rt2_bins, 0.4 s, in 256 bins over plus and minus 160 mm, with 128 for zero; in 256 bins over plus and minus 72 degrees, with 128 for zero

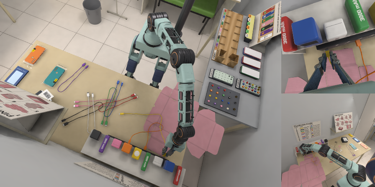R 698 333 74, 35 -1 -94, -4 -100 0, 15. Base. Camera 819 102 1105, -38 -4 -92, -34 93 10

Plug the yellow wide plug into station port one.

0 135 128 128 128 128 128 254 128 128 128
